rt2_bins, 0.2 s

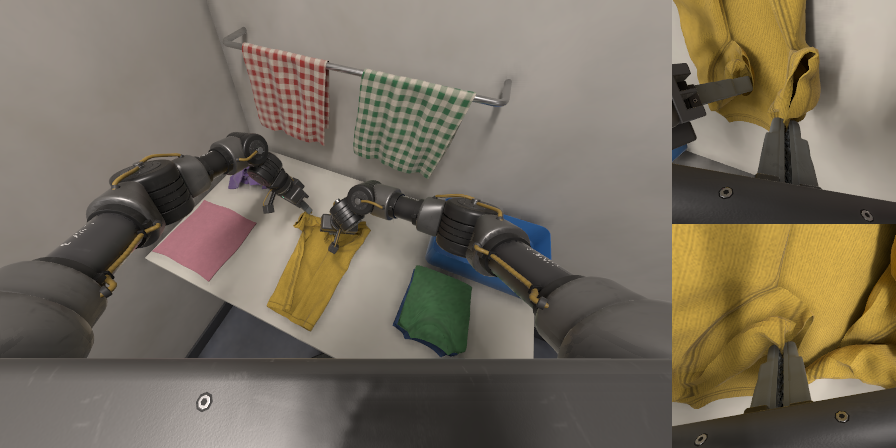R 581 10 32, 32 19 -93, -1 98 19, 2. L 625 96 100, 1 -46 -89, 67 66 -34, 2. Base. Head 0 56. Camera 121 0 759, 56 0 -83, 0 -100 0

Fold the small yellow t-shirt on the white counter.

0 125 126 126 128 130 128 251 128 128 128 128 128 128 255 128 128 128 128 128
